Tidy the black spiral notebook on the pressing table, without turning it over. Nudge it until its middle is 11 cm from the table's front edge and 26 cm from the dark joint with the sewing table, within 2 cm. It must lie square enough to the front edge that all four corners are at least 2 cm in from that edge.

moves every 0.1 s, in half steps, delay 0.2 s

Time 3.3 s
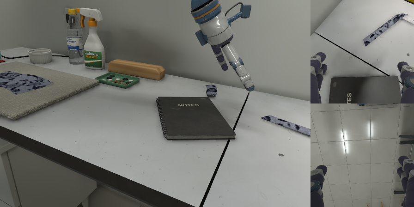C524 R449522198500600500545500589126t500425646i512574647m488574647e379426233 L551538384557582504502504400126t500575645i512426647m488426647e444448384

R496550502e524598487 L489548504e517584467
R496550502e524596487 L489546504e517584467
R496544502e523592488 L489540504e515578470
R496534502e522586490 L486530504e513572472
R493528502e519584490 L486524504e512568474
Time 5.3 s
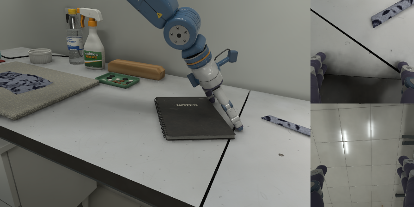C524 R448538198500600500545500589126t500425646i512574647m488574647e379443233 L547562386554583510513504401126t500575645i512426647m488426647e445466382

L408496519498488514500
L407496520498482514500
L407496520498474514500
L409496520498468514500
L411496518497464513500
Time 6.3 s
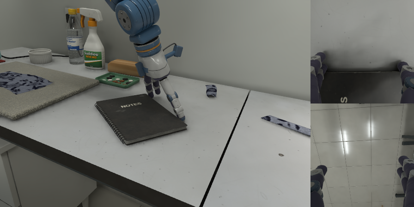C524 R449538198500600500545500589126t500425646i512574647m488574647e379443233 L509562392530594519547503412126t500575645i512426647m488426647e430455407

L421496501494460510500
L423496498495460509500
L429496494494464508500
L436496495494468508500
L448494500495474506500
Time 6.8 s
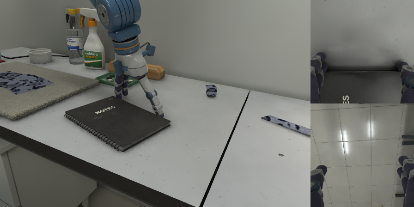C524 R449538198500600500545500589126t500425646i512574647m488574647e379443233 L491562391516596521574502432126t500575645i512426647m488426647e424457417

L457494501496480505500
L471494504
L479496509500496503500
Lm500499500
hold
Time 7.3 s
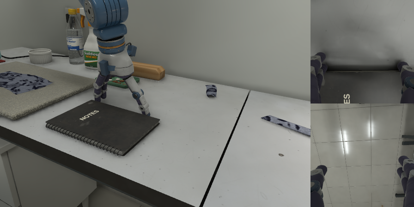C524 R448538198500600500545500589126t500425646i512574647m488574647e379443233 L482562388509598520586502448126t500575645i512426647m488426647e420461422

hold
Lm500501500
L490494512
hold
hold
L487496512
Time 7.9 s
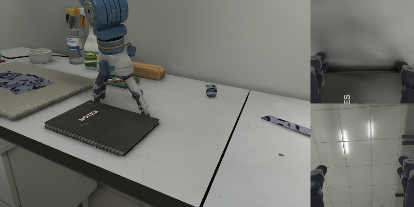C524 R448538198500600500545500589126t500425646i512574647m488574647e379443233 L482562388508598520586503449126t500575646i512426647m488426647e421460421

hold
hold
L489476517
L490458521500498500500
L490444521500486500500
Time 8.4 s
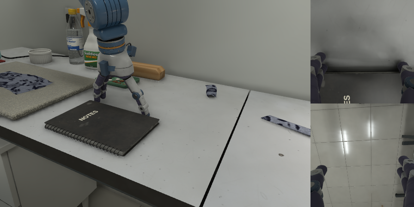C524 R449538198500600500545500589126t500425646i512574647m488574647e379443233 L482562388508598520586503449126t500575646i512426647m488426647e421461421

L489436519500474500500
L490430515502468501500
L490426512502466501500
L488432511500466500500
L487434512500468500500
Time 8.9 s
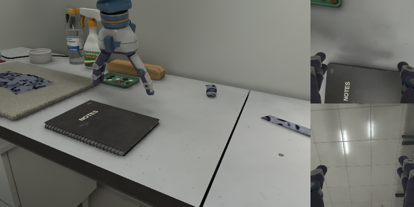C524 R449538198500600500545500589126t500425646i512574647m488574647e379443233 L483548389505598521593503464126t500575646i512426647m488426647e416460425

L487448512499476502500
L487462510500482503500
L487480510
L488492511
L488498511
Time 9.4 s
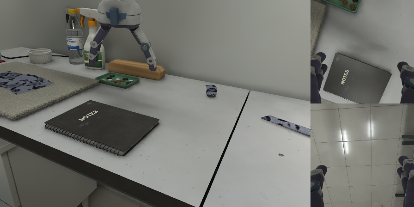C524 R448538198500600500545500589126t500425646i512574647m488574647e379443233 L483535389501598522599503486126t500575646i512426647m488426647e415452422

hold
hold
hold
hold
hold
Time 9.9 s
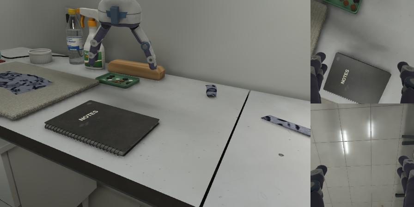C524 R448538198500600500545500589126t500425646i512574647m488574647e379443233 L483535389500598522599503486126t500575646i512426647m488426647e415451422

hold
hold
hold
hold
hold
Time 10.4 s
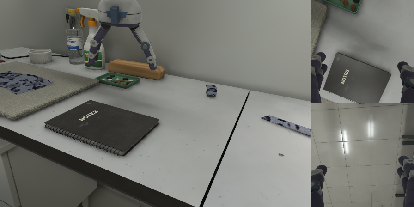C524 R449538198500600500545500589126t500425646i512574647m488574647e379443233 L483535390500598522599503486126t500575646i512426647m488426647e415451422

done
